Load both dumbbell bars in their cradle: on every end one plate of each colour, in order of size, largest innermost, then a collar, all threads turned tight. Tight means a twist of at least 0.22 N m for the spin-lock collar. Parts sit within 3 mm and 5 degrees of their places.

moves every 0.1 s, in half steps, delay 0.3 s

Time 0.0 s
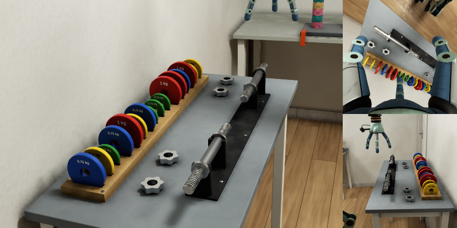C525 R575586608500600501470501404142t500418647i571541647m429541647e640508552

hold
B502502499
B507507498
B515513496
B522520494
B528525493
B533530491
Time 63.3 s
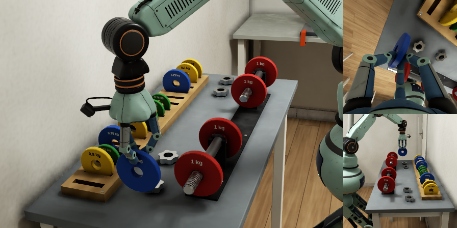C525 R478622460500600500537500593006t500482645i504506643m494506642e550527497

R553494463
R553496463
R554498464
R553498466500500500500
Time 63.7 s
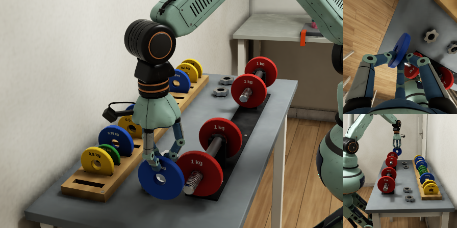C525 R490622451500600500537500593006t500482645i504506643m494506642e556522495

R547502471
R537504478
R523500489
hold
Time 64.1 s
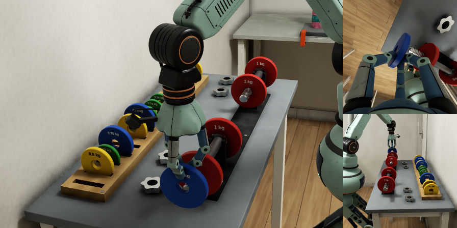C525 R501623444500600500537500593006t500482645i504506643m494506642e561519493

hold
R499496501
hold
hold
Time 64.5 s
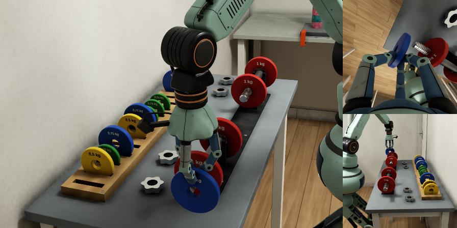C525 R504624442500600500537500593006t500482645i504506643m494506642e562519492

R500496500
hold
hold
R501496501
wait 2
R490510515
R480526531499498501500
R478532538
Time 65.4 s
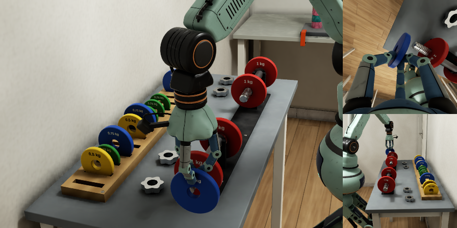C525 R504624443500600500537500593006t500482645i504506643m494506642e562519492

R482526536
R494512531
R504500524
R508496520
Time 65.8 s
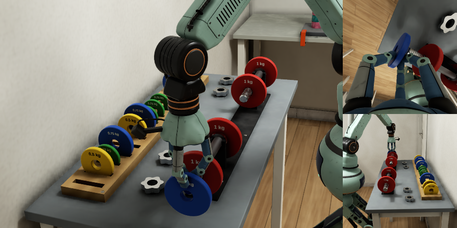C525 R500631450500600499536501593006t500482646i504506643m494506642e559521494

R510494519
R509494521
R511496526
R515494533
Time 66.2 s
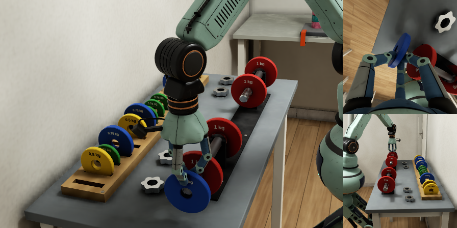C525 R501632454499600499536501593006t500482646i504506643m494506642e560519496

R516494537
R509496524
R504496507
hold
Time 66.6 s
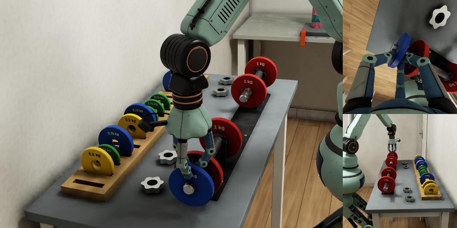C525 R503632461499600499536501593006t500482646i504506643m494506642e562517500

hold
R501500501t500521488i480485482m519487485
Rt500507497i492495495m507495496
Rt500499500i501500500m499500500
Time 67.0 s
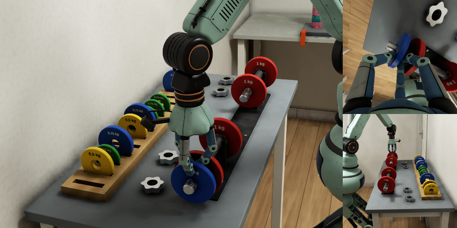C525 R504632462499600499536501593006t500482646i504506643m494506642e562516501

Rt500497500i502502500m498502500
Ri502501500m498502500
hold
Rm498501500
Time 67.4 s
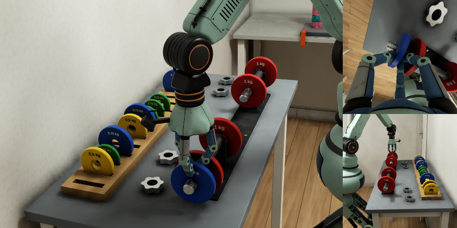C525 R504632462499600499536501593011t500479646i506507644m492506643e562516501

Ri501501499m498502500
R500496500
R500474500
R499454496t500494500i509505501m492506502
R488460470t500481500i522511503m480511503
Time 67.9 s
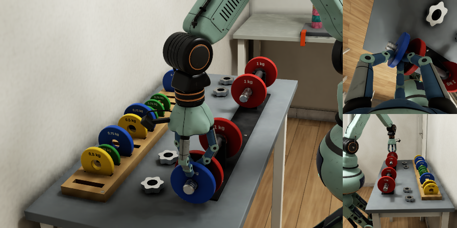C525 R504632462499600499536501593013t500478646i507507643m491507642e562516501

R477484444t500485500i522510503m481509503
R473512437501502499500t500492500i516507502m486506502
R477532447501502499500i508503501m493503502
R488554470
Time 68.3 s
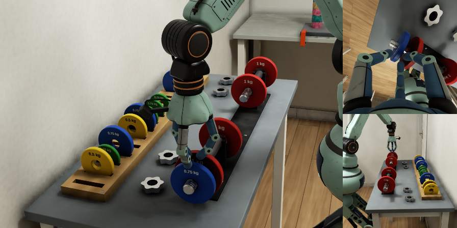C525 R502624458499600499536501593041t500466646i520514645m478515645e563516499

R497570494m498501500
R504568510i501500500m499500500
R507554519m499500500
R511528526
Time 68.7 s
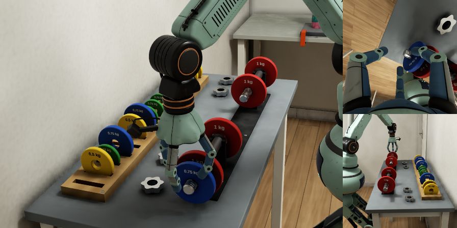C525 R498633449500600500537500593058t500462646i532519647m468519647e556523492

R515510533
R515502536i500502500
R513500534m500502500
R509500521
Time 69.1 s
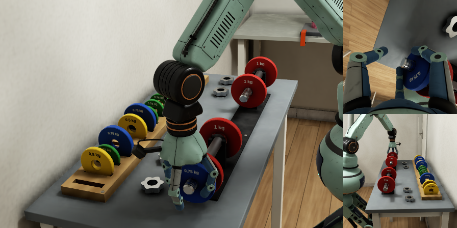C525 R500642453500600500537500593059t500462646i533518647m467518647e555524493

R505500511
Ri501506500m500506500
Ri501507500
R503496506m499507500
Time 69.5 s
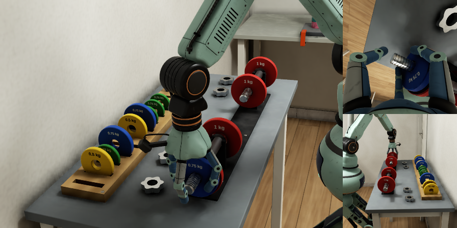C525 R502642457500600500537500593057t500462646i533515646m467514646e556522495

R497480494i501509501m499508501
R492458483t500505501i494503501m506504501
R490440484t500511500i490496500m510497500
R489434494t500502500i497496499m504497499
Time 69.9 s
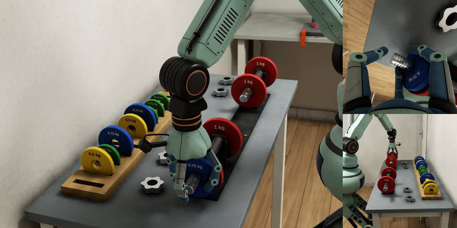C525 R502641457500600500537500593059t500462646i533518646m467517646e556522495

R483440511t500512496i485489494m516489494
R480454528t500503499i496497499m504497499
R474464539t500514496i484491494m515491494
R469472546t500499502i503502503m496502503
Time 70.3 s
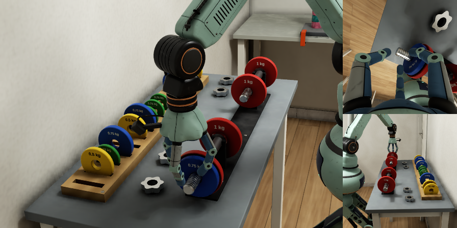C525 R499628456500600500537500593041t500470646i524514645m476514645e560519498

R466476552t500503500i495497499m505496499
R465482553t500495503i508504504m492504504
R463486554
R463488557
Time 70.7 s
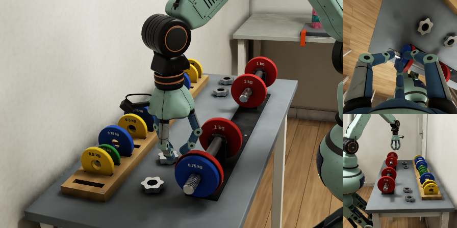C525 R492621466500600500537500593026t500477645i517510645m482510645e560517502

R461490560
R459492561t500499500i501501500
R459496561
R462498559
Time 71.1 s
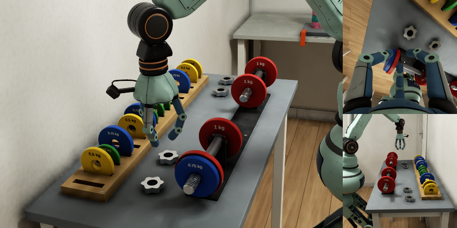C525 R484618478500600500537500593036t500474647i523513647m477513647e558518507

R465500556
R463500554
R463502554
R462504559
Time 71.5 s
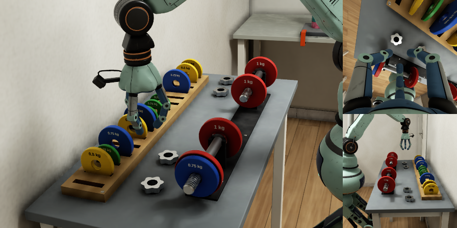C525 R476618491500600500537500593037t500473647i523513647m477513647e554521511

R462506559
R461510560
R462512556
R463514554
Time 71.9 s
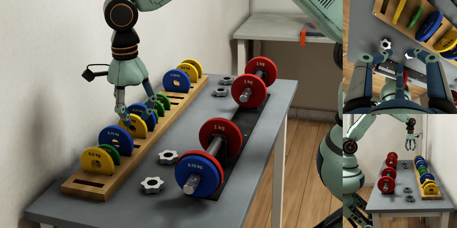C525 R467618504500600500537500593037t500473647i523513647m477513647e548526515

R466518552
R469522549
R474528539
R480532531
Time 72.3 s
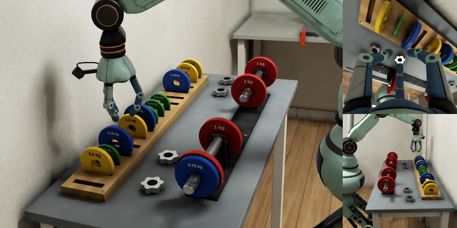C525 R459622516500600500537500593037t500473647i523513647m477513647e542532519

R490520515
hold
R500500500
hold
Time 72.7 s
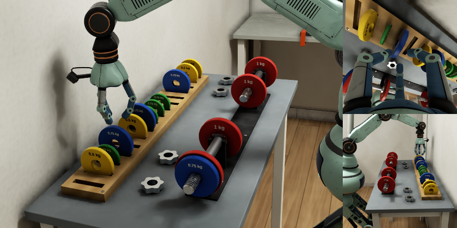C525 R455627523500600500537500593037t500473647i523513647m477513647e538538522

R500504500
R500520500
R500538500t500505500i495497500m505497500
R500544500
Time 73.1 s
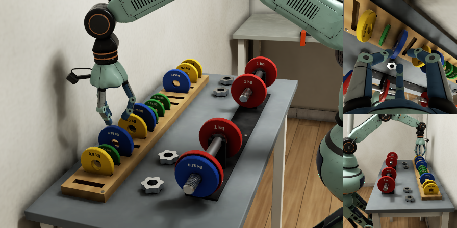C525 R455627523500600500537500593037t500473647i523513647m477513647e538538522

R500540500t500505500i495497500m505497500
R500526500t500505500i495497500m506497500
Rt500503500i495497500m505497500
Rt500500499i495497500m506497500
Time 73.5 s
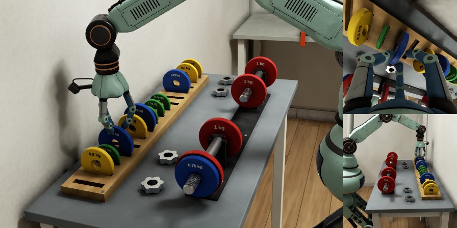C525 R455636523500600500537500593027t500478647i519511647m481511647e536541522

Ri495497499m506497499
Ri495497499m506497499
Ri495497500m505497500
Rt500500501i496498500m505497500
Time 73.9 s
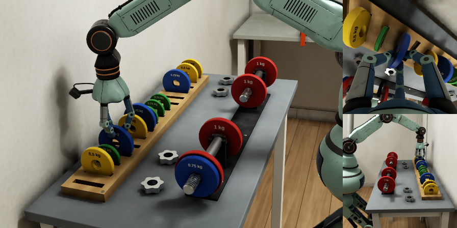C525 R455637523500600500537500593018t500479647i513507647m488507647e536541522

Ri495497500m499500500
Ri495497499
Rt500501499i495496499m498500499
Rt500513494i487492491m515490491
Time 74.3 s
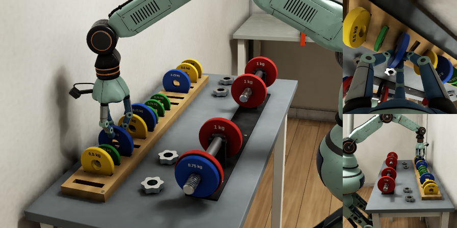C525 R455637523500600500537500593012t500477647i509506647m492506647e536541522

Rt500524488i476485479m528483479
Rt500531482i470481469m534480469
hold
Rt500529483
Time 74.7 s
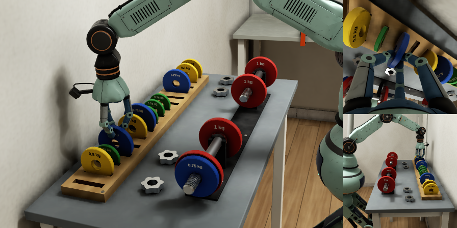C525 R455637523500600500537500593006t500479646i505504646m494504645e536541522

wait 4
R499496499
hold
hold
Ri470481470
hold
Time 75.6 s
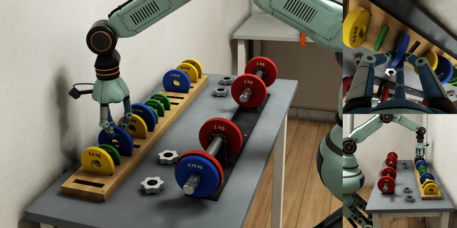C525 R455637522500600501537499593005t500480646i504504646m495504645e536541522

R500482500
R500456500
R513442505
R535446511
R552460517m531481471
R558474520
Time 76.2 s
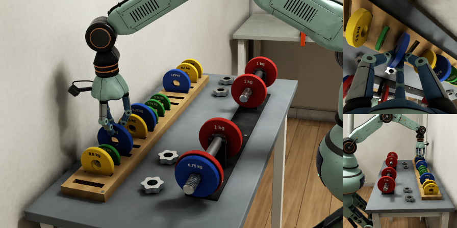C525 R455632522500600501537499593005t500480646i504504646m495504645e538538522

R562484521
R566488523
R570488524
R569488523
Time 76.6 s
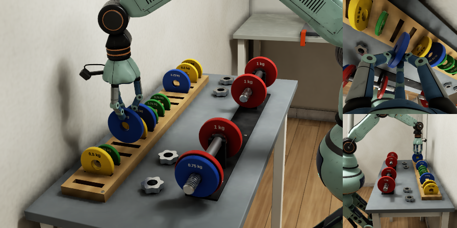C525 R466625526500600500537500593005t500480646i505504646m495504645e548527524

R567488521
R563490523
R566492523
R570492524
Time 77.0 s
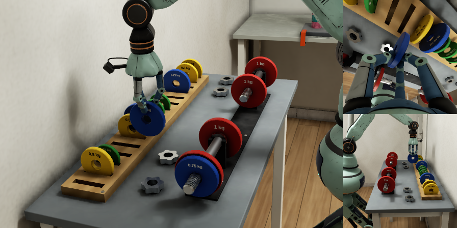C525 R481624531500600500537500593005t500480646i505504646m495504645e558518526

R573492524
R573492524
R569492525
R565492524
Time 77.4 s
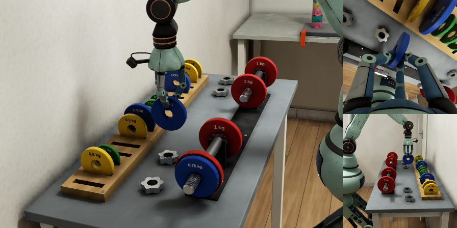C525 R495623537500600500537500593005t500480646i505504646m495504645e569511527

R566494523
R570494524
R574494526
R569494525
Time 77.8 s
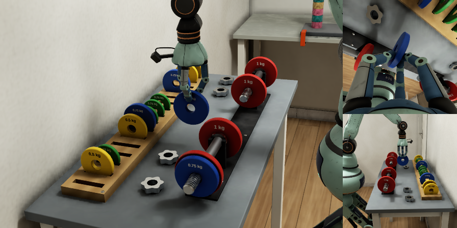C525 R510622542500600500537500593005t500480646i505504646m495504645e580506527

R565496524m531481470
R562496524
R562496524
R565498524
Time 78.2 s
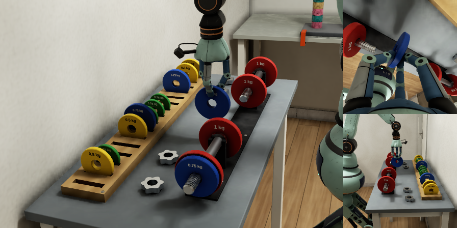C525 R526622548500600500537500593005t500480646i505504646m495504645e590503526

R563498525
R560498525500500500500
R553500524
R545502524
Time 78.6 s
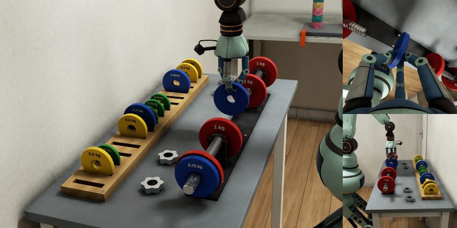C525 R539623553500600500537500593005t500480646i505504646m495504645e598501523

R529502519
R513498510
hold
hold
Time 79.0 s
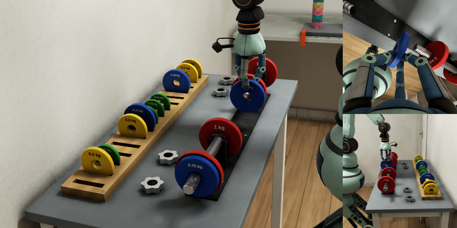C525 R550624559500600500537500593005t500480646i505504646m495504645e601500521

R490512515
R478526532497502500500
R475532540
R479528539499502501500
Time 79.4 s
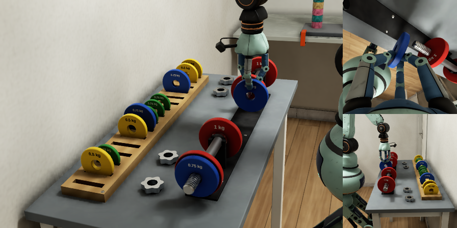C525 R551624560500600501537500593005t500480646i505504646m495504645e599501523

R492516530
R502502523
R508494520
R508494520
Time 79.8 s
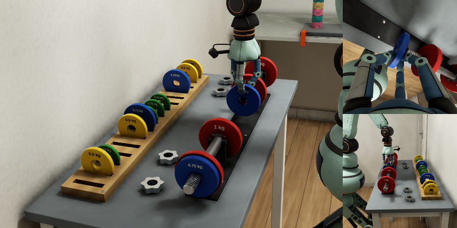C525 R546631568500600499538501592005t500480646i505504646m495504645e590504531

R509496521
R512496527
R513496534
R515496536
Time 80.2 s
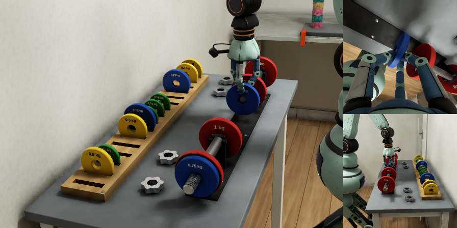C525 R548631572500600499538501592005t500480646i505504646m495504645e589504532

R509494524
hold
hold
hold
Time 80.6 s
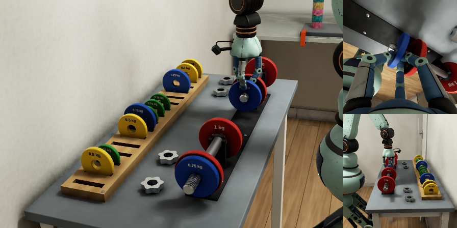C525 R550632579500600499538501592005t500480646i505504646m495504645e588505535

R500496500
R500500500t500525486i473484475m528483476
Rt500511496i488492492m513492492
Rt500499500i501500500m499500500
Rt500497500i502501500m498501500
